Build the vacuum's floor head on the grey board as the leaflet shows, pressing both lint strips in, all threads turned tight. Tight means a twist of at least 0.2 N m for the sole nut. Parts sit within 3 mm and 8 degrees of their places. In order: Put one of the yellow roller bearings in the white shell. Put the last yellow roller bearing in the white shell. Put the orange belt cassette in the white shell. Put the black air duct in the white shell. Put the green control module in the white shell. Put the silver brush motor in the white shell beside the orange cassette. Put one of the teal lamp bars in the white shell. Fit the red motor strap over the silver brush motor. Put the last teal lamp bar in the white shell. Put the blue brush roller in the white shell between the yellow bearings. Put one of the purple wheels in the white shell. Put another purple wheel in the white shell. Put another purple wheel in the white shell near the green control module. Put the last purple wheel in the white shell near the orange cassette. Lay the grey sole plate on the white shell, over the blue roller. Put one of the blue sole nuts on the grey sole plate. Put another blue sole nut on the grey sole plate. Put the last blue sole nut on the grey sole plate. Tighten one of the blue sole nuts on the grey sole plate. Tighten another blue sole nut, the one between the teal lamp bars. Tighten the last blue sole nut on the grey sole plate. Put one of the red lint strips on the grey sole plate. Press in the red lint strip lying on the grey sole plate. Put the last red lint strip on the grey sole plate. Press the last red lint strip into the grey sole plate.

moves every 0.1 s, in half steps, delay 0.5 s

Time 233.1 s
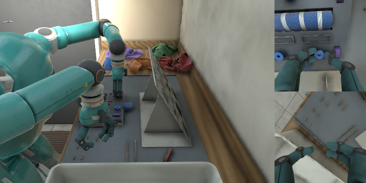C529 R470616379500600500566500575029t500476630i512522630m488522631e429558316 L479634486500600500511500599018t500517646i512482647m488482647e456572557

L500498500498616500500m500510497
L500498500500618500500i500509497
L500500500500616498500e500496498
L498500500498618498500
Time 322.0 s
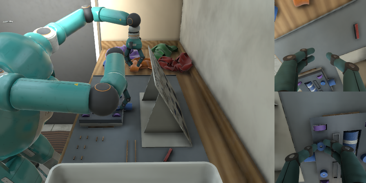C529 R479634458500600500401500513015t500484645i512515646m488517646e476581383 L496616539500600500590500457030t500524645i512477646m488478646e430557575

R500500502500618498500
R500498502500618498500
R500500502500618500500
R500500502500616500500e500502502
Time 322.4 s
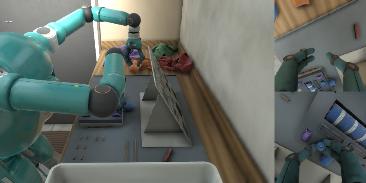C529 R479634457500600500447501585015t500484645i512515646m488517646e476583383 L496616540500600500590500457030t500524645i512477646m488478646e430556575

R500498502500618498500
R500498502500618498500
R500500502500618500500
R502500502500616500500
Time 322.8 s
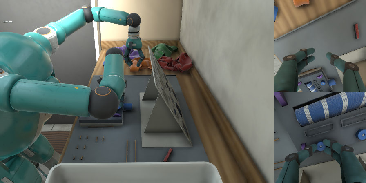C529 R478634457500600500533500594015t500483645i512515646m488517646e476584383 L496616540500600500590500457030t500524645i512477646m488478646e430557575

R502500502500618498500e500506502
R502498502500618498500
R502498502500616498500
R502500500500616500500
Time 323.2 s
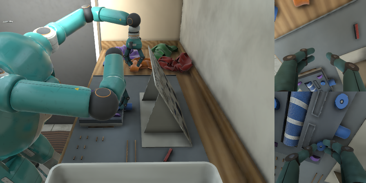C529 R478634458500600500594500534015t500484645i512515646m488517646e476585384 L496616540500600500590500457030t500524645i512477646m488478646e430556575

R502500500500610500500e500508502
R500498500500568500500
R500498500500524498500
Rt500508498i500494498m500495498
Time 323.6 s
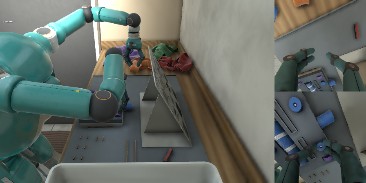C529 R478634458500600500586500449015t500484645i512515646m488517646e476588384 L496616540500600500590500457030t500524645i512477646m488478646e430557575

R500500500500500500500
Rt500506499i500496499m500496499
R500498500t500502499i500498500m500498500
R500498500500498500500t500499499i500501500m500501500
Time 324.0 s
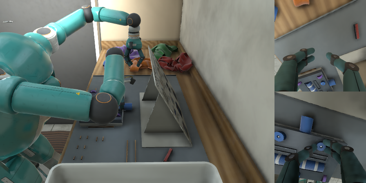C529 R478634458500600500530500405015t500484645i512515646m488517646e475590385 L496616540500600500590500457030t500524645i512477646m488478646e430557575

R500498500500492500500t500498499i500502499m500502499
R498496500500478500500t500497499i500503499m500503499
R498496500500440500500t500496500i500504500m500504500
R498496500500404500500m500503500
R498498500498388502500i500504500
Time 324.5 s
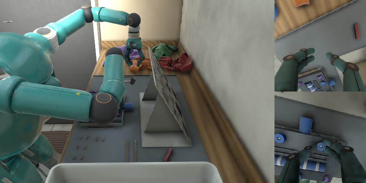C529 R478634458500600500528500404016t500483645i512516647m488518646e475590385 L496616540500600500590500457030t500524645i512477646m488478646e430557575

R500500498498382502500t500498501m500501501
R500500498500380502500t500498501e501486494
R498500498500382500500
R498500498500382500500t500499500i500501500
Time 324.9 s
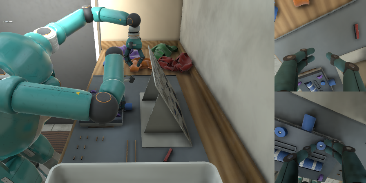C529 R478633458500600500549500413023t500480644i512519646m488521646e476589385 L496616540500600500590500457030t500524645i512477646m488478646e430557575

R500500498500382502500t500499500
R502500498500384502500
R502500498500384502500
R502500498500382500500e501488496
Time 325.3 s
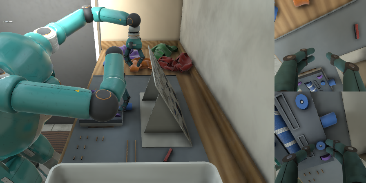C529 R478633458500600500598500482028t500477645i512522646m488523646e476586384 L496616540500600500590500457030t500524645i512477646m488478646e430557575

R502500498500382500500
R502500500500382500500
R502500500500382502500
R502500500500382502500
